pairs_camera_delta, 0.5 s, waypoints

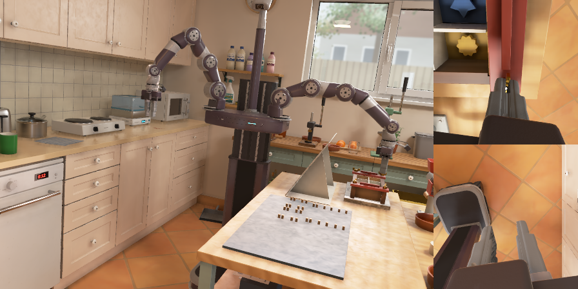R -347 -158 1954, -10 98 17, -92 -15 35, 27. L 823 131 1854, -10 98 18, 51 -10 85, 3. Base. Camera 486, 10 -98 -18

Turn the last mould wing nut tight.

R: rotation rx=+0.0 ry=+0.0 rz=-0.1 | L: position x=-1 y=-1 z=+0 rotation rx=-3.7 ry=+36.8 rz=+6.6 grip=-3 | base forward=+0 left=+0 turn_left=+0.0
